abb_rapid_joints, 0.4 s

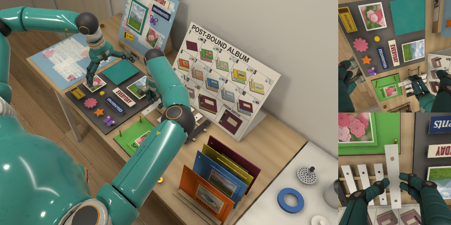R joints 124 25 -89 62 104 -82 -24, 573 53 67, 1 1 -100, 7 100 1, 18, tips 0 -19 145, 12 16 146, -12 17 146. L joints 124 84 -83 112 -76 80 37, 505 224 170, 16 -11 -98, 93 -31 19, 126, tips 0 94 133, 12 -93 134, -12 -93 134. Torso joints 387. Base. Camera 46 -483 963, 46 41 -79, 67 -74 1
T_ROB_R: MoveAbsJ [123.7,25.2,-88.9,62.0,103.5,-81.8,-24.0], vmax, fine, tool0;
T_ROB_R: g_MoveTo 18.4;
T_ROB_R: Set_thumb [0.0,-18.8,144.5];
T_ROB_R: Set_index [11.5,16.4,146.2];
T_ROB_R: Set_middle [-11.5,17.0,146.0];
T_ROB_L: MoveAbsJ [124.0,83.6,-82.8,112.0,-75.9,79.8,37.0], vmax, fine, tool0;
T_ROB_L: g_MoveTo 126.1;
T_ROB_L: Set_thumb [0.0,93.5,132.9];
T_ROB_L: Set_index [11.5,-93.1,134.2];
T_ROB_L: Set_middle [-11.5,-93.0,134.4];
Set_torso [387.2];
Set_base [0.0,0.0,0.0];

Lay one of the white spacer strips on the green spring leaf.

T_ROB_R: MoveAbsJ [125.4,32.6,-89.0,89.2,102.2,-78.5,-3.4], vmax, fine, tool0;
T_ROB_R: g_MoveTo 3.6;
T_ROB_R: Set_thumb [0.0,-1.4,137.5];
T_ROB_R: Set_index [11.5,2.3,141.1];
T_ROB_R: Set_middle [-11.5,4.4,141.3];
T_ROB_L: MoveAbsJ [123.9,83.5,-82.9,112.0,-75.9,79.7,37.0], vmax, fine, tool0;
T_ROB_L: Set_thumb [0.0,93.7,132.7];
T_ROB_L: Set_index [11.5,-93.2,134.1];
T_ROB_L: Set_middle [-11.5,-93.0,134.3];
